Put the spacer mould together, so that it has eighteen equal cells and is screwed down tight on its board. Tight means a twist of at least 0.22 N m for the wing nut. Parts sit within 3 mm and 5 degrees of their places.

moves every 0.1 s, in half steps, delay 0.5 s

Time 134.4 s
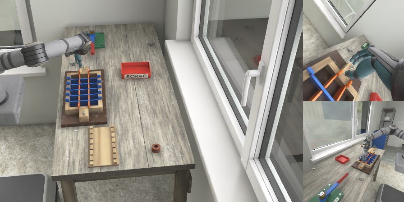C537 R415763687498600503462496592030t512518604i520561605m506561605e396698597

R476528548499482498500
R489526525
R496518509
hold
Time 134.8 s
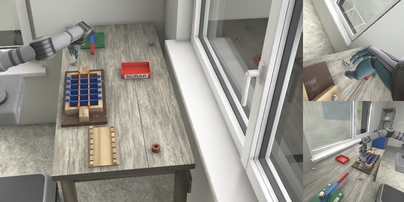C537 R406764708499600500440499580030t512518604i520561605m506561605e396704619

hold
hold
hold
hold
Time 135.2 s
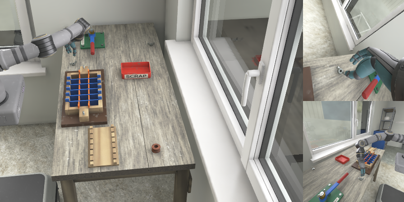C537 R402768716500600499432500573030t512518604i520561605m506561605e394708627

hold
R501498497
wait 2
R501510497
R502524496
R502546496
R503560498
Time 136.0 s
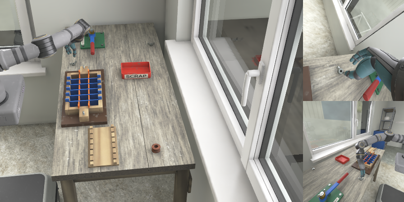C537 R402769716500600500432500573030t512518604i520561605m506561605e394709627

R501564497
R501558497
R501544497
R501528497
R500516500
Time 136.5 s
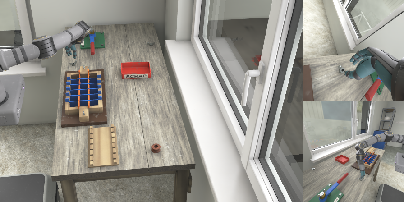C537 R402773716500600500432500573030t512518604i520561605m506561605e394712628

hold
hold
R501500497
hold
